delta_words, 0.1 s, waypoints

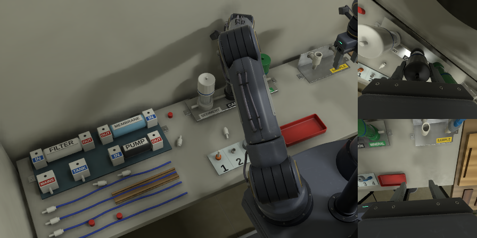R 537 1058 1022, 0 100 -1, 91 0 42, 60. L 187 1158 1061, 0 100 0, 56 0 83, 58. Base. Camera 1281, 0 80 60, 100 0 0

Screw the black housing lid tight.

R right 0 L near 1 cw 41 close 7 B500500500
